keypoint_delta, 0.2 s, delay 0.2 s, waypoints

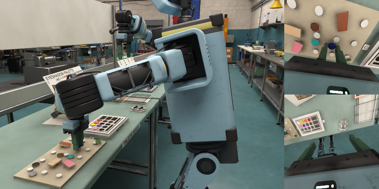R -98 111 1243, 0 100 0, 31 0 95, 110. L -260 432 806, 0 100 0, 30 0 95, 25. Base. Camera 467, 0 26 97, 100 0 0

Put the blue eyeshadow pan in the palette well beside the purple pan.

R500499500500500499500501500 L512456560493501495509501501 B500500500
